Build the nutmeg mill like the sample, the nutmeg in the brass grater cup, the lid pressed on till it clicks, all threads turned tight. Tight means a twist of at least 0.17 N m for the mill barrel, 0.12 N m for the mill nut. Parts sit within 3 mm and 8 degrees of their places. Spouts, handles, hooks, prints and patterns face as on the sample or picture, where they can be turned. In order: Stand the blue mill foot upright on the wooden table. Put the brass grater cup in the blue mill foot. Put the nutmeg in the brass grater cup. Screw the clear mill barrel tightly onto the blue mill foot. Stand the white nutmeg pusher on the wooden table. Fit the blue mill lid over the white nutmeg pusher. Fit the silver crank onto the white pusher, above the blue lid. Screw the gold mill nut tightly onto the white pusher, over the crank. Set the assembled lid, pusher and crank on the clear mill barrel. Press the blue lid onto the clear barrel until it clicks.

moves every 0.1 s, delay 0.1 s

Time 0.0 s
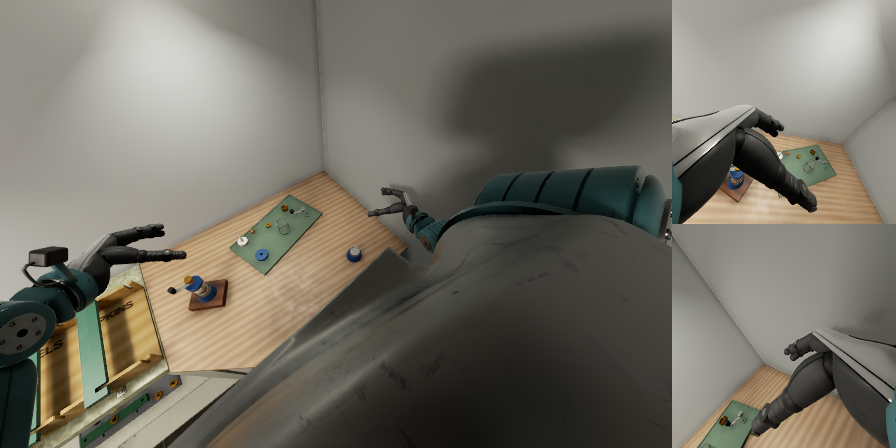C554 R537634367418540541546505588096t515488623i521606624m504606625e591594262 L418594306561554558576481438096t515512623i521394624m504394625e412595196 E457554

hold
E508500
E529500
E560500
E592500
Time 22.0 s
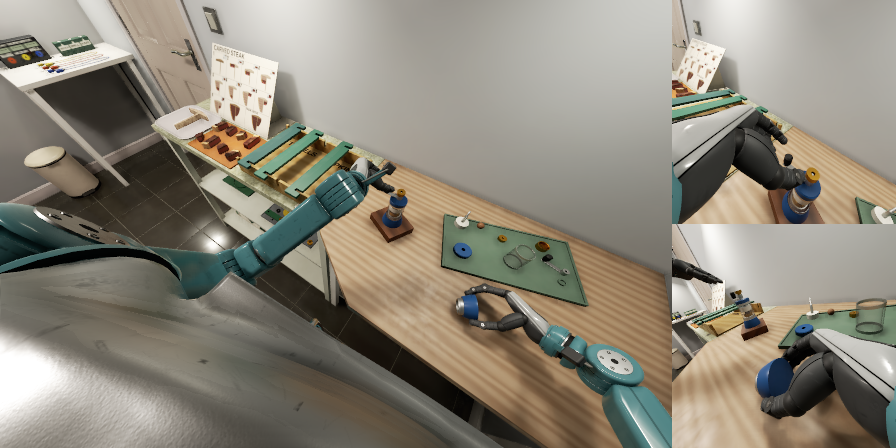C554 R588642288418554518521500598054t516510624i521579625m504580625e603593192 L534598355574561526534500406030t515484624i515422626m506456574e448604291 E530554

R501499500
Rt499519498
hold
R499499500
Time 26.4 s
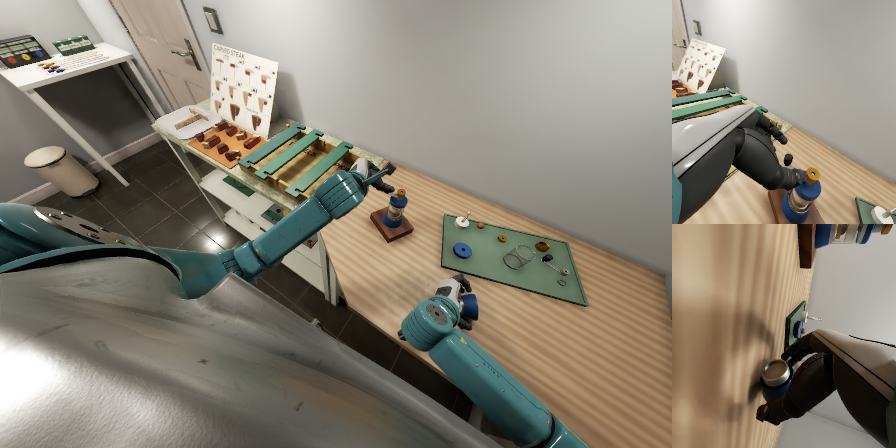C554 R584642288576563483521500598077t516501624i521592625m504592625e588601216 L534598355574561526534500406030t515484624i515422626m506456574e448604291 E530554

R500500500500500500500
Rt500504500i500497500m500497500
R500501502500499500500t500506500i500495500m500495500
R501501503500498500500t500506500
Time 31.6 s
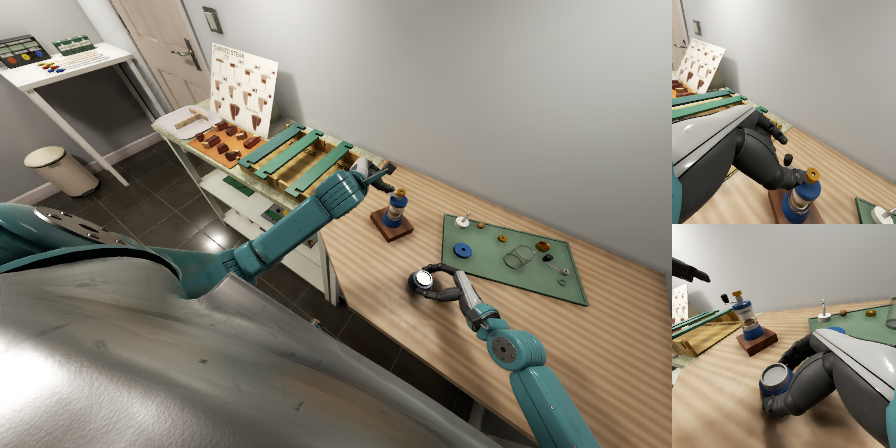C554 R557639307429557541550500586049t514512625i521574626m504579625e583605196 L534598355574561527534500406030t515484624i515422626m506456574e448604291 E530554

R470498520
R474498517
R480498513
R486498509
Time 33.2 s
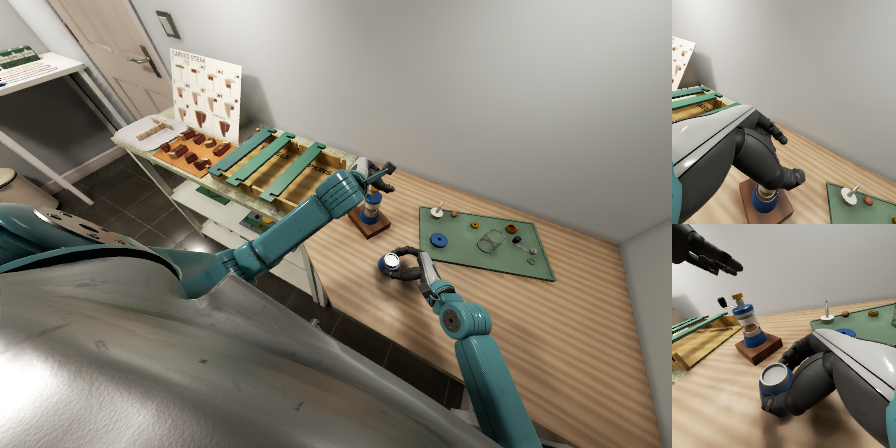C554 R542638317429558541551500586049t515512625i521574626m504579625e570609204 L534598355574561526534500406030t515484624i515422626m506456574e448604291 E530554

B509492433
B510491428
B511491425
B511491424
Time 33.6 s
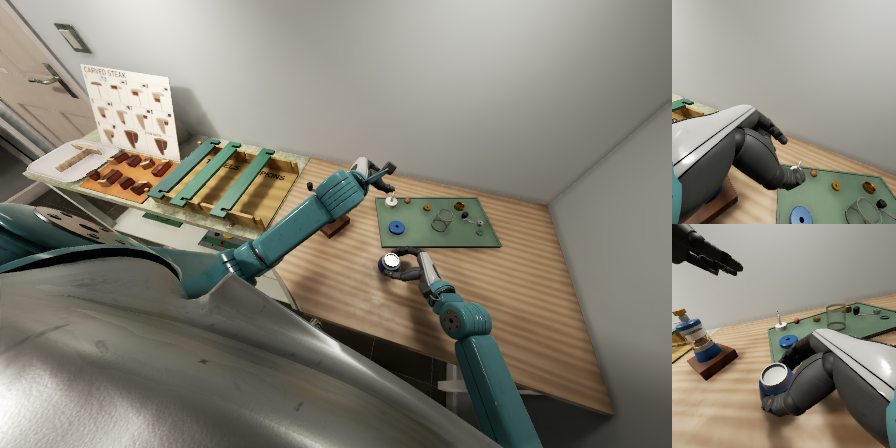C554 R542638317429558541550500586049t515512625i521574626m504579625e570609204 L534598355574561527534500406030t515484624i515422626m506456574e448604291 E530554

B511491423
B511491424
B510491426
B510491430
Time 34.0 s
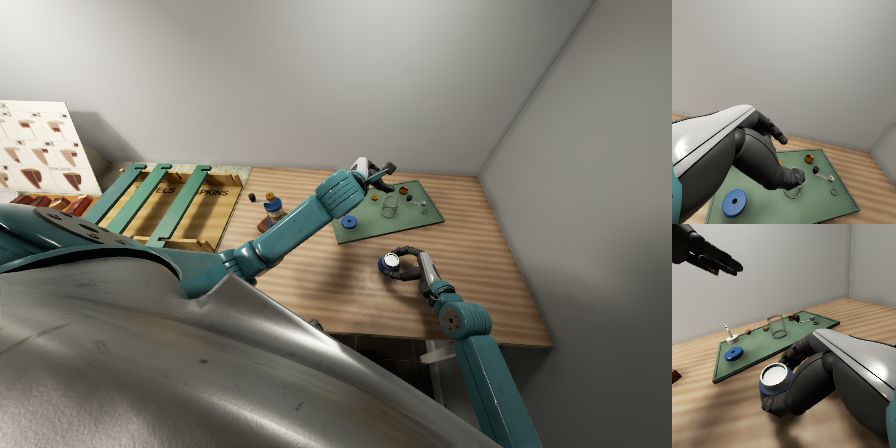C554 R542638317429558541550500586049t515512625i521574626m504579625e570609204 L534598355574561527534500406030t515484624i515422626m506456574e448604291 E530554

B509492435
B508493442
B507494450
B506495458
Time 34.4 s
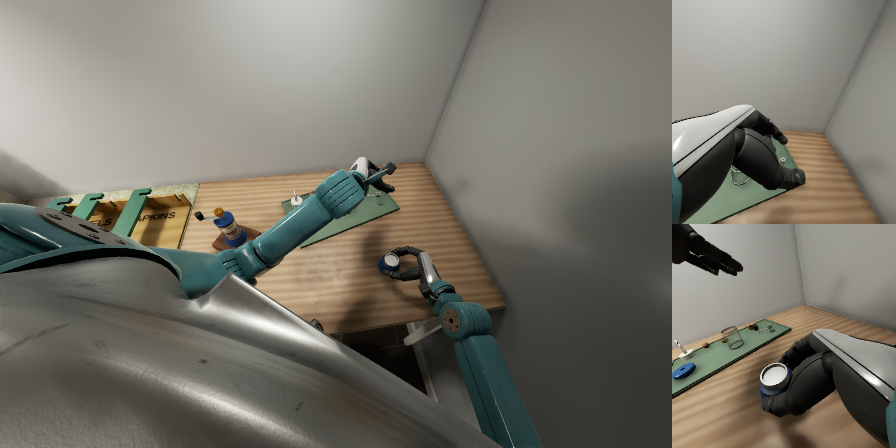C554 R542638317429558541550500586049t515512625i521574626m504579625e570609204 L534598355574561527534500406030t515484624i515422626m506456574e448604291 E530554

B505496467
B504498477
B502499488
hold
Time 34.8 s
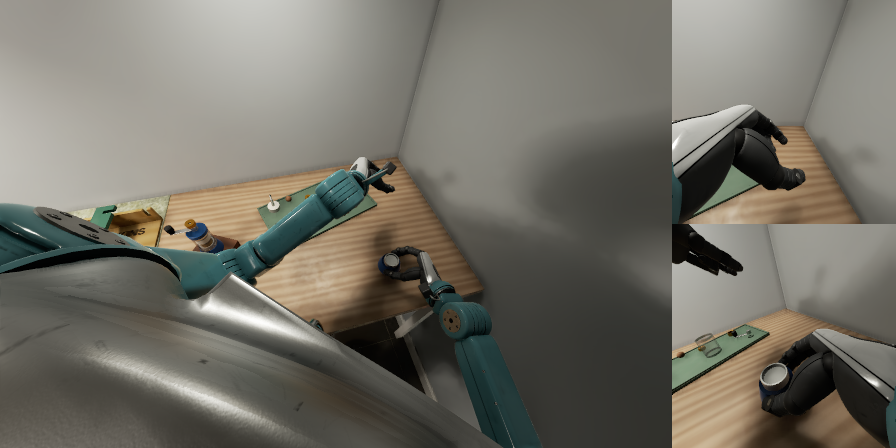C554 R542638317429558541550500586049t515512625i521574626m504579625e570609204 L534598355574561527534500406030t515484624i515422626m506456574e448604291 E530554

hold
hold
hold
R496500511 L493505508500502501500
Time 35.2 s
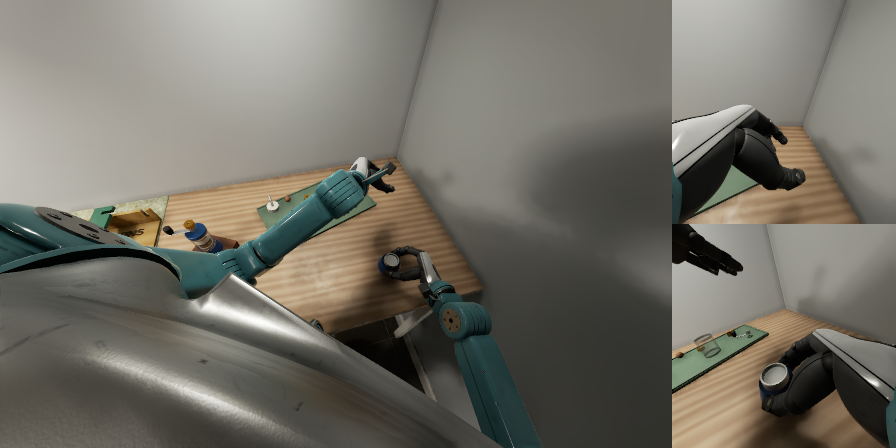C554 R542638317429558541550500586049t515512625i521574626m504579625e570609204 L534598355574561526534500406030t515484624i515422626m506456574e448604291 E530554

R491501523 L484510516499503502500
R487501535 L475516525499505504500
R485502542 L470520531499507504500
R485503541 L468521533499507504500e465483517
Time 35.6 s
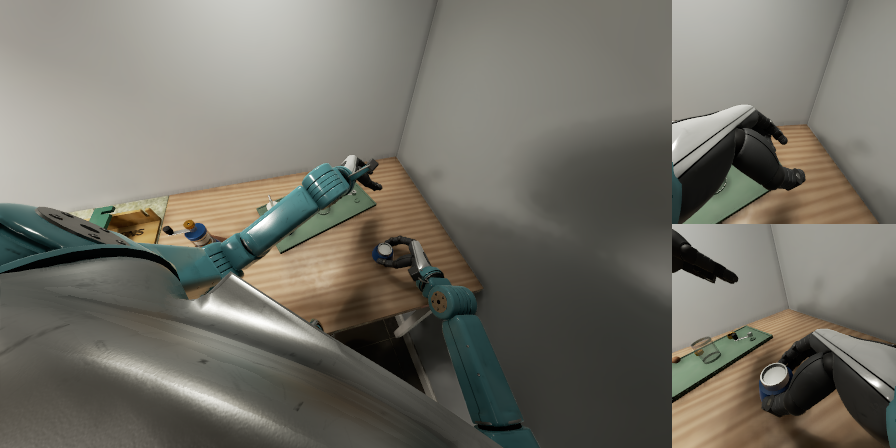C554 R537639331429557541550500586049t515512625i521574626m504579625e566607218 L525604365573565520527500404030t515484624i515422626m506456574e437600295 E530554

R487506534500500499500e494489538 L468522533499507505500
R491508524e502489529 L468521533499507505500
R495510514e505491520 L468521533499507505500
R498508506e505494510 L468521533499508505500
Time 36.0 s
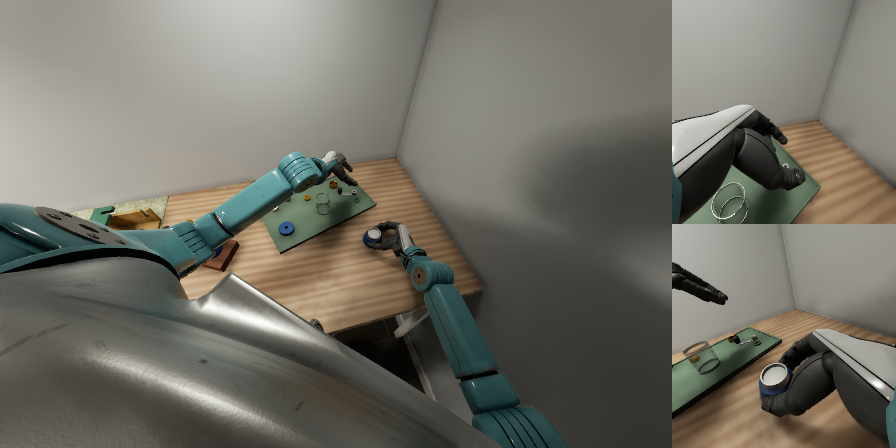C554 R533643342430558541550500586049t515512625i521574626m504579625e566603231 L511614379570571511516500401030t515484624i515422626m506456574e425592302 E530554

R500504502e504497504 L468522533499508505500
R501503500 L468522533500507505500
R500504499 L470522532500506505500
L475521528500506504500
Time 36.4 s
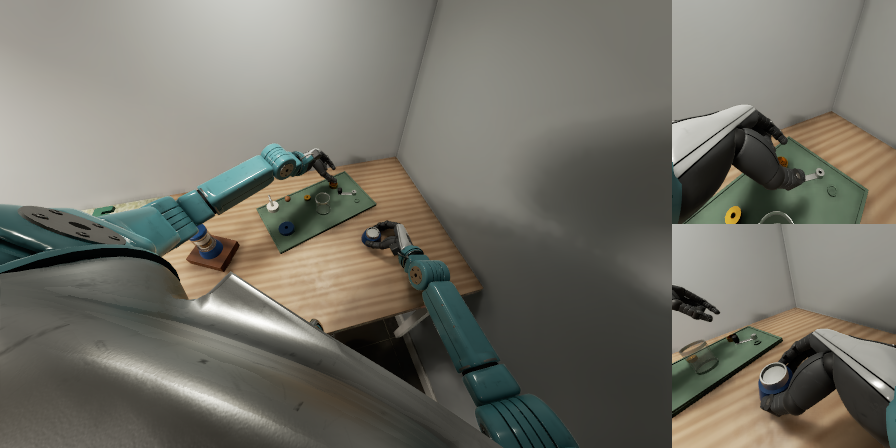C554 R533644343430558541550499586050t516512625i521574626m504579625e567602232 L497624393565576503505500400030t515484624i515422626m506456574e420582310 E530554

L482521523500505504500
L492519515
R501503499 L501516508500501501500
L502510503500501501500
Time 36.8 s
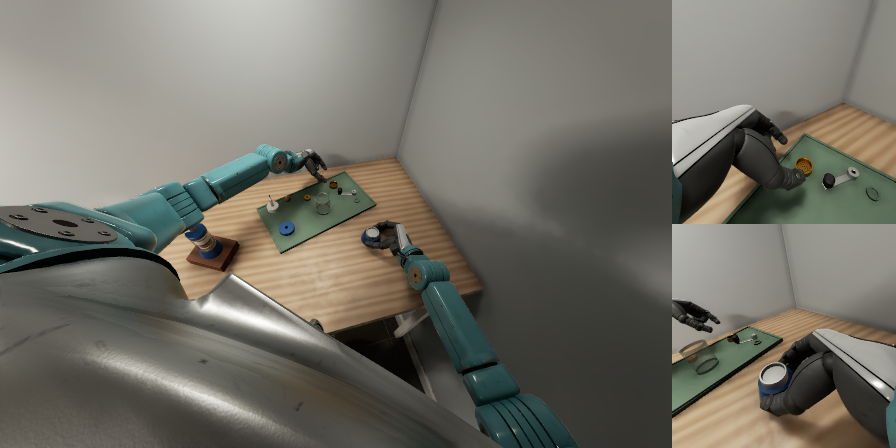C554 R532644343430558542550499586050t517512625i521574626m504578625e566602232 L492632400563578500500500400030t515484624i515422626m506456574e425580314 E530554

hold
Rt499521497m501493498
hold
L502501500
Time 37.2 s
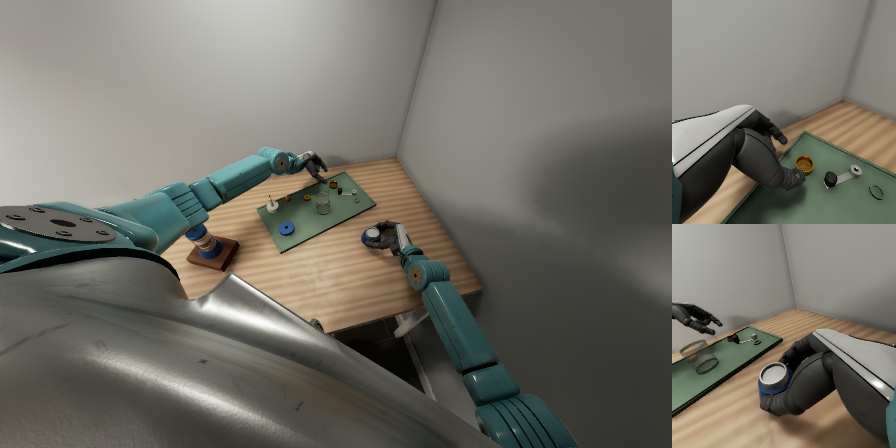C554 R532644343430558541550499586049t517512625i521574626m504578625e567602232 L492633400562578500500500400030t515484624i515422626m506456574e425580315 E530554

L506508500
L510515501
L512519501
L513520501
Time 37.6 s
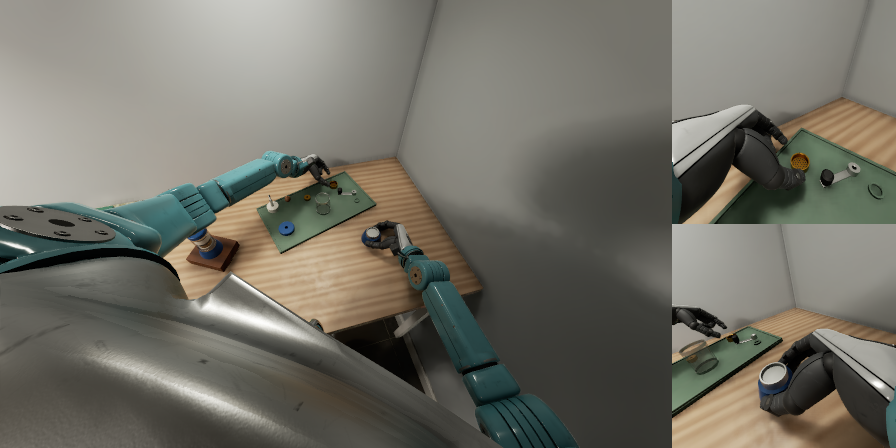C554 R533644343430558541550500586049t517512625i521574626m504578625e567602232 L496638400562578500500500400030t515484624i515422626m506456574e431583315 E530554

L511516501
Rt498521497 L508511500
hold
hold
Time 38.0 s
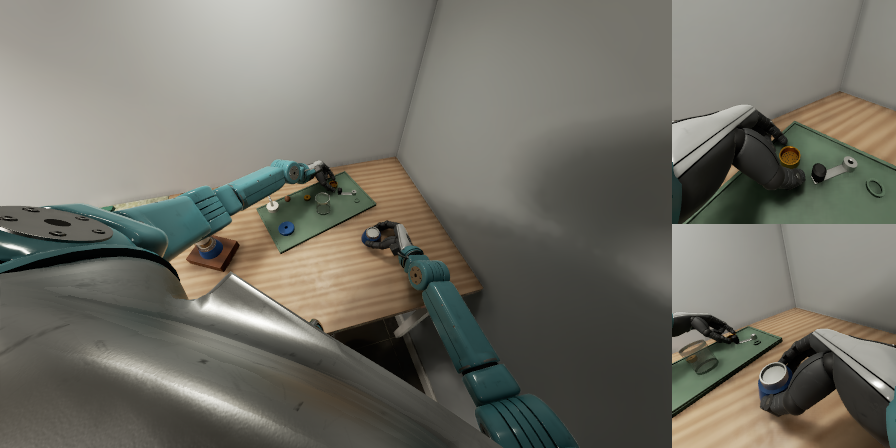C554 R533644343430558541550500586049t516512625i521574626m504578625e567602232 L499643400562578500500500400030t515484624i515422626m506456574e436584315 E530554

L500500501499500500500
Lt500497500i500503500
Lt500495500i500505500
Li500505500
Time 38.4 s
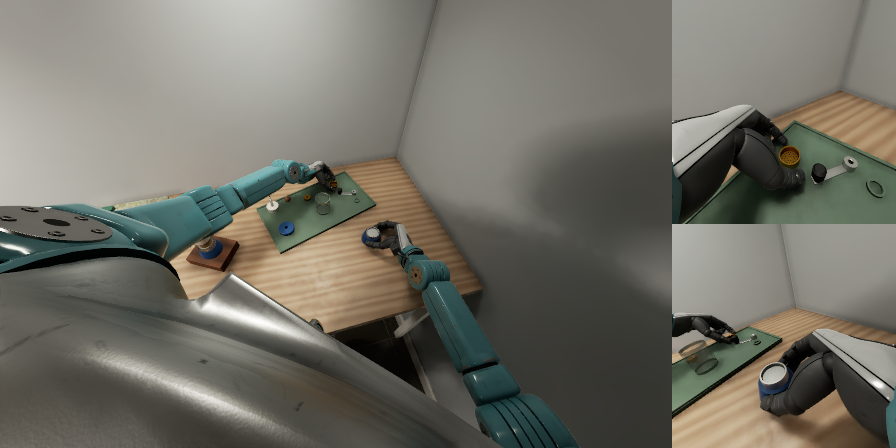C554 R533644343429558541550500586049t516512625i521574626m504578625e567602232 L499643400562578499500499400027t515482624i515425626m506456574e436584316 E530554

Lt500495500i500506500
Lt500496500i500506500
Lt500496500i500506500
L500501500t500496500i500506500
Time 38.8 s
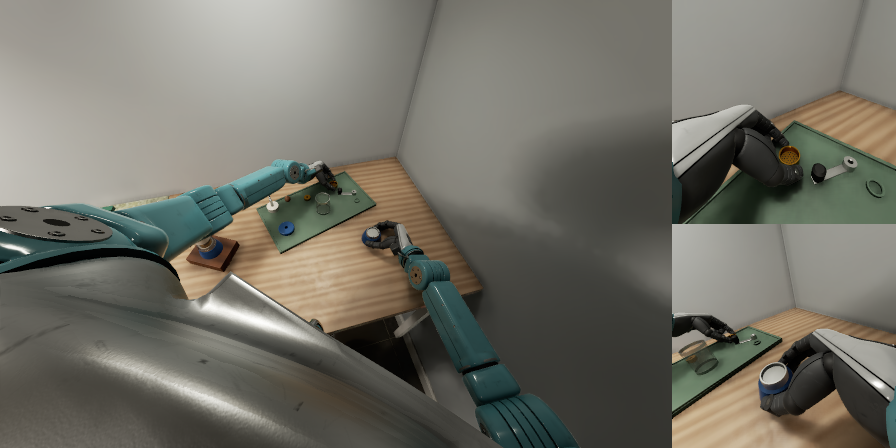C554 R533644343430558541550500586049t516512625i521574626m504578625e567602232 L499643400562578499500499400018t516477625i516431626m506456574e436584316 E530554

Rt497521497 Lt500496500i500506500
Lt500499499i500503499
Lt500494499i501507498m500500499
Lt500489497i501511496m500500497
L500500500t500486497i501513496
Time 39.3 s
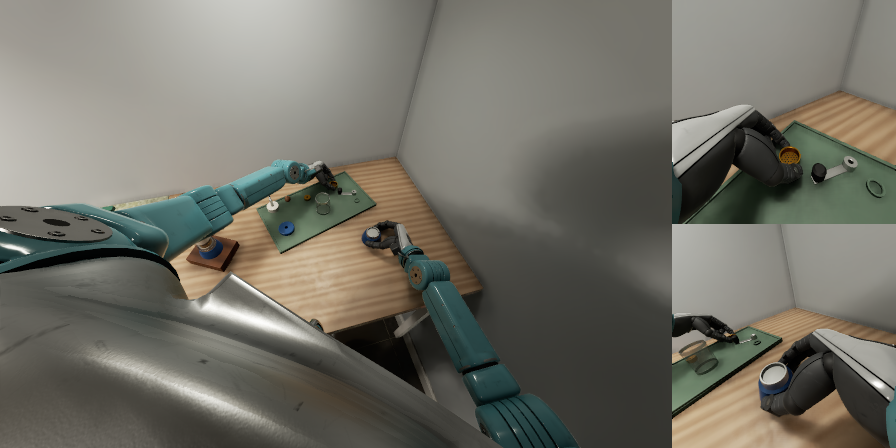C554 R533644343429558541550500586050t516512625i521574626m504578625e567602232 L499643400562578499500499400016t516476624i516434625m506456574e436584316 E530554

Lm500500497
Lt501486497m500500497
Lm500500497
Lm500500497
L501501500
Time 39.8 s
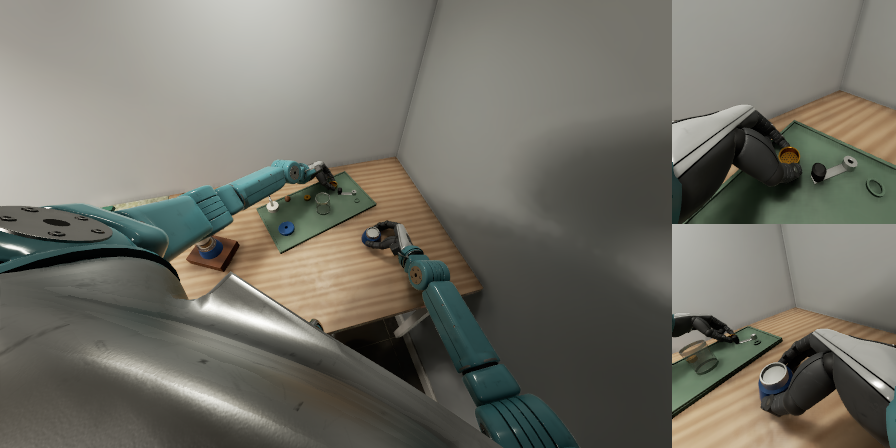C554 R533644343429558541550500586050t516512625i521574626m504579625e567602232 L500643400562578499500499400015t515475624i515434625m506456568e436584316 E530554

Lm500500497
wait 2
Lm500500497
L500498500
L500488500
L502475498m500499498
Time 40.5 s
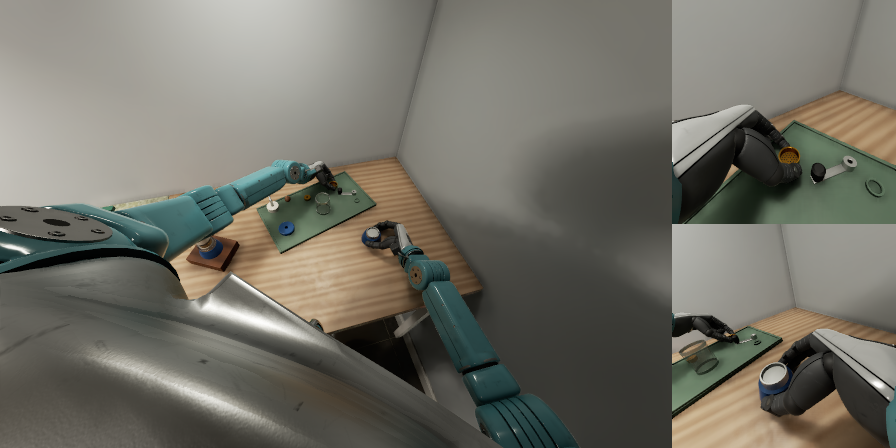C554 R532644343429558541550500586050t516512625i521574626m504578625e567602232 L500642400562578499499499400015t515475624i515434625m506456564e435584316 E530554

L508467487500501500500
L514467473500503500500
L520477462500504500500
L524488456500504499500
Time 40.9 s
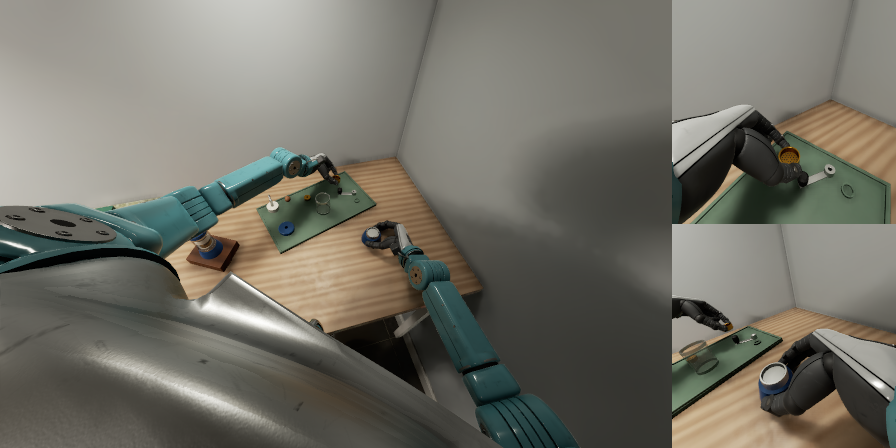C554 R533644343429557541550500586050t516512625i521574626m504579625e567602232 L504629392562579498497500400015t515475624i515434625m506455562e426584312 E530554

L526496453500504499500
L526499453500505500500
L526500453500505500500
L526500453499504500500
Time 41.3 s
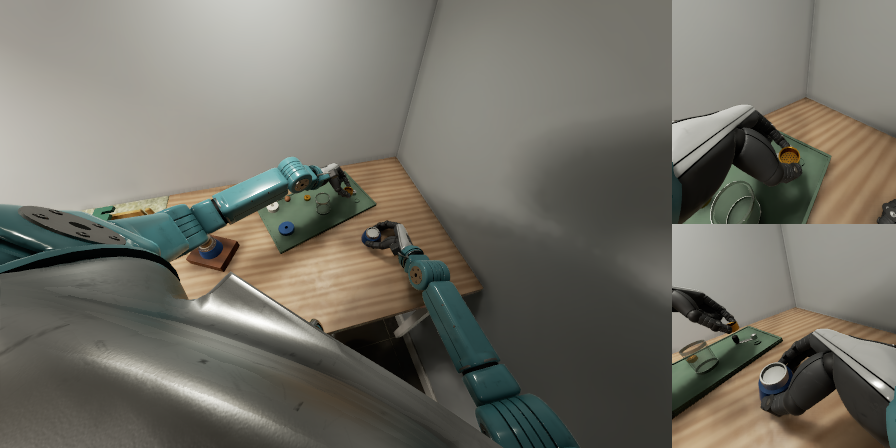C554 R533644343429558541550500586050t516512625i521574626m504578625e567602232 L515628372562578494491500400015t515475624i515434625m506455562e425590304 E530554

L526501453499504499500
L525502455500504499500
L522505460500504500500e507512486
L518509467
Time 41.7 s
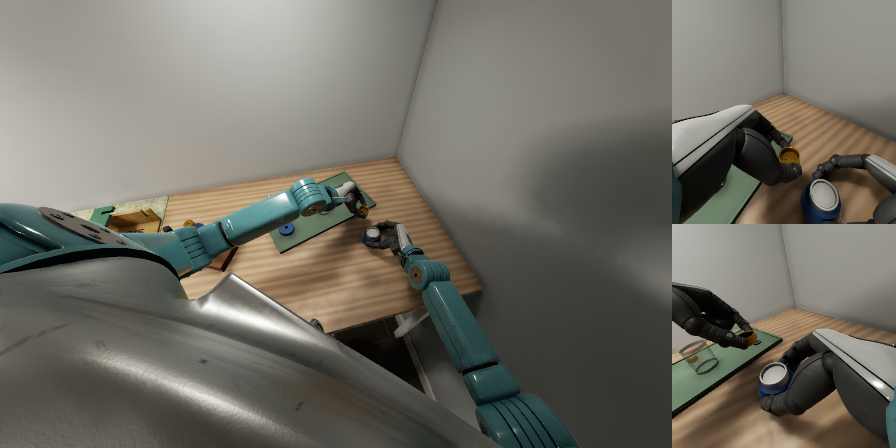C554 R533644343429558541550500586050t516512625i521574626m504578625e567602232 L526628352562578491485500401015t515475624i515434625m506455562e428597297 E530554

L512513478499502500500
L506515489499502500500
L502510497
hold
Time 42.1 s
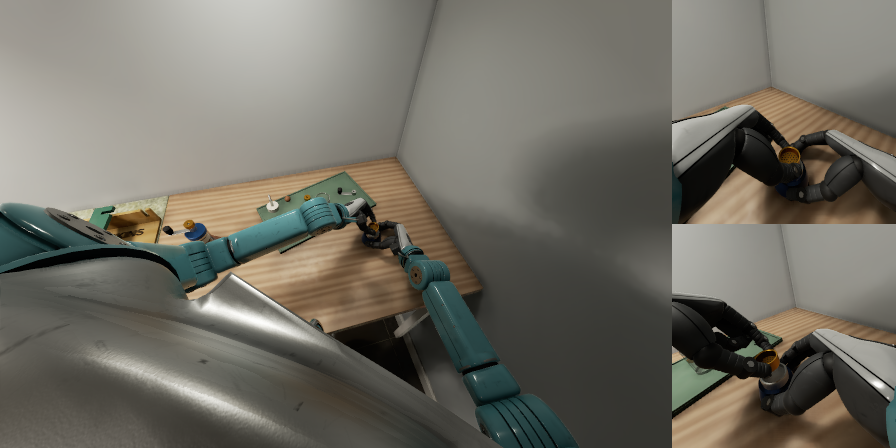C554 R533644343429558541550500586050t516512625i521574626m504578625e567602232 L530633344561578489483499402015t515475624i515434625m506455562e430599293 E530554

hold
hold
L500501501
L500503501499500499500
L500505501
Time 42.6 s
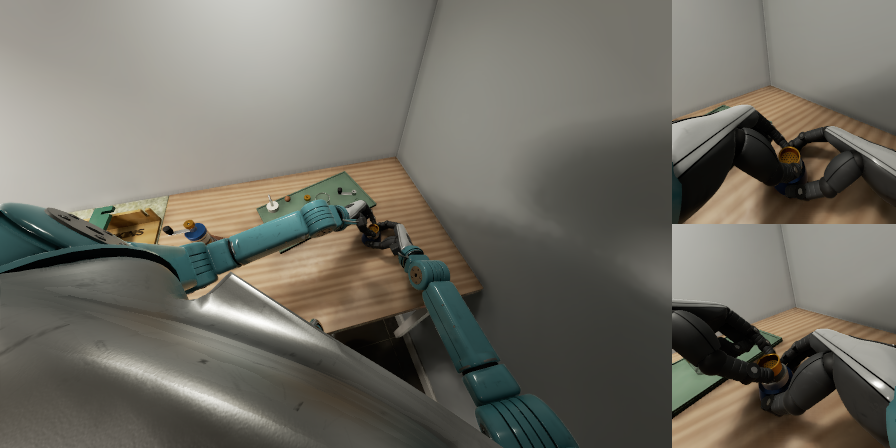C554 R533644343429558541550500586050t516512625i521574626m504578625e567602232 L530634344562578488482499402015t515475624i515434625m506455562e430599293 E530554

L500505501
Rt496521497i500486497 L501504500
L500504500
L500505500
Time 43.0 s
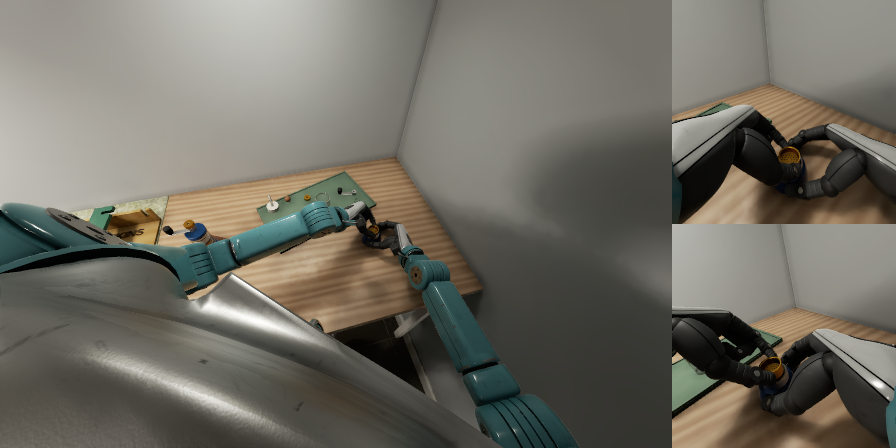C554 R533644343429558541550500586050t515512625i522574626m504579625e567602232 L530636344562577488482499402015t515475624i515434625m506455562e430600293 E530554

L500505500
L500504500
R500500500500500500500 L500500500500500500500
hold
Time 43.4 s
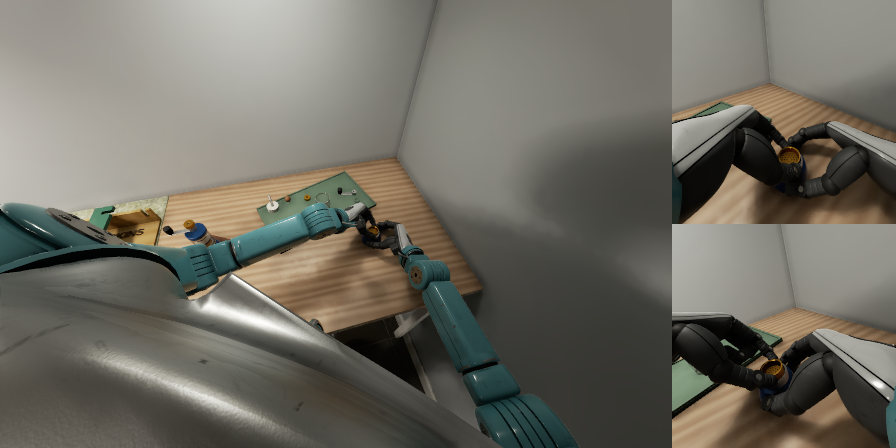C554 R533644343429558541550500586049t515512625i522574626m504579625e567602232 L531637344562577488482499402015t515475624i515435625m506455562e430600292 E530554

hold
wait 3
Rt498521497m500493499 Lt500487497
Lt500494499i501505499
Lt500501500i500499500
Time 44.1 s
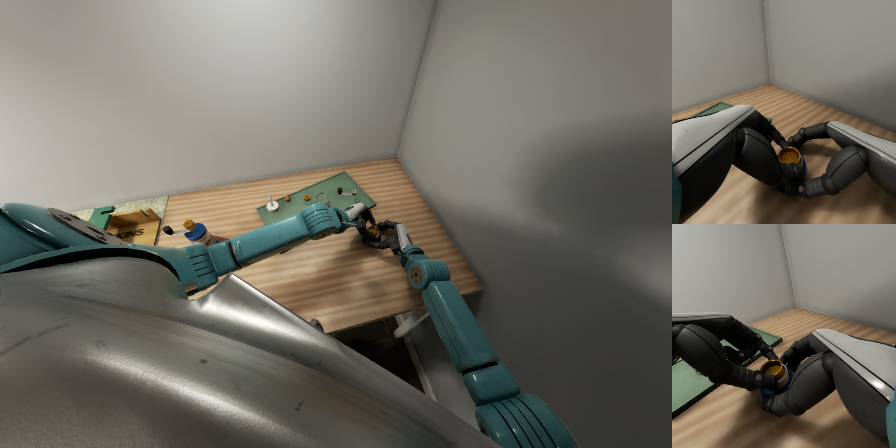C554 R533643343429557541551501586050t515512625i522574626m504579625e567602232 L530637344562577488482499402016t515475624i515435625m506455562e430600292 E530554

L499500500
Lt500502500i500498500
Lt500502500i500498500
Lt500503500i500497500
